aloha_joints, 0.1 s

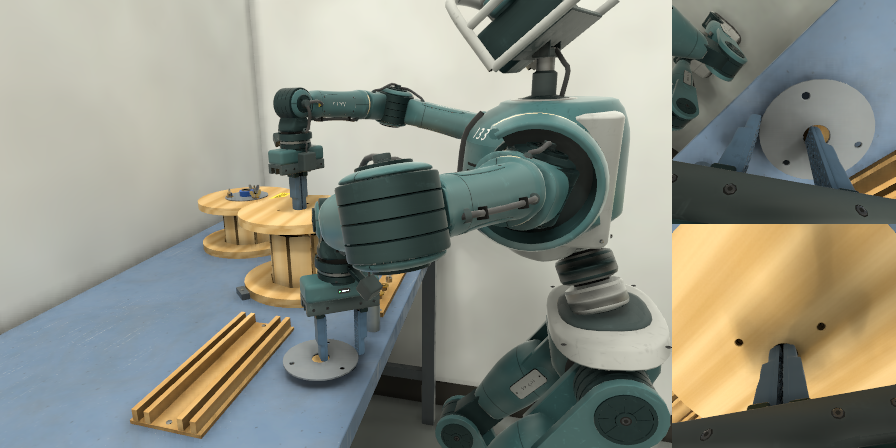R joints 104 16 -92 80 -77 94 -87, 491 -32 174, 0 0 -100, -48 -88 0, 2. L joints 110 70 -123 137 -97 75 11, 309 259 26, 1 0 -100, 82 57 1, 48. Torso joints 327. Base. Camera 81 904 424, 32 -91 -28, -95 -32 -5
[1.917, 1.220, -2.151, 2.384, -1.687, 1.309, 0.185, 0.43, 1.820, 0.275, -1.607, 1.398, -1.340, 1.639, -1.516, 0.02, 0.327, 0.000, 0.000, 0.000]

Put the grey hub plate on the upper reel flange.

[1.914, 1.219, -2.153, 2.383, -1.691, 1.306, 0.186, 0.35, 1.815, 0.276, -1.609, 1.401, -1.345, 1.635, -1.514, 0.18, 0.327, 0.000, 0.000, 0.000]
